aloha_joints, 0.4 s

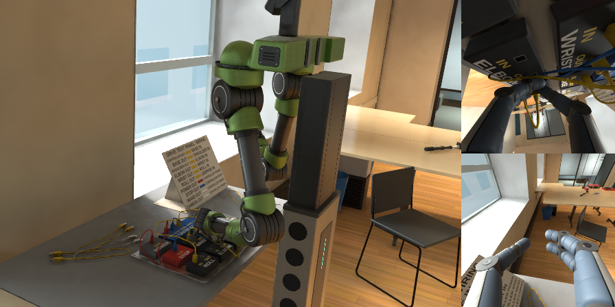R joints 38 7 127 -1 -62 100, 467 -632 427, 15 -93 -34, -98 -19 8, 24, tips 0 -21 145, 12 20 146, -12 20 146. L joints -31 -35 111 60 -24 157, 251 -24 67, -6 -67 -74, 92 -33 22, 0, tips 0 8 144, 12 2 143, -12 -17 147. Torso joints 751. Base. Camera -551 1465 927, 44 -85 -29, -88 -48 7
[-0.535, -0.609, 1.931, 1.053, -0.418, 2.732, 0.00, 0.000, 0.008, 0.144, 0.012, 0.002, 0.143, -0.012, -0.017, 0.147, 0.655, 0.126, 2.216, -0.014, -1.089, 1.746, 0.19, 0.000, -0.021, 0.145, 0.012, 0.020, 0.146, -0.012, 0.020, 0.146, 0.751, 0.000, 0.000, 0.000]

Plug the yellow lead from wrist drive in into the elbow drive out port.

[-0.528, -0.607, 1.922, 1.072, -0.420, 2.710, 0.00, 0.000, -0.014, 0.131, 0.012, 0.014, 0.137, -0.012, 0.008, 0.137, 0.655, 0.126, 2.215, -0.014, -1.089, 1.746, 0.19, 0.000, -0.021, 0.145, 0.012, 0.020, 0.146, -0.012, 0.020, 0.146, 0.751, 0.000, 0.000, 0.000]
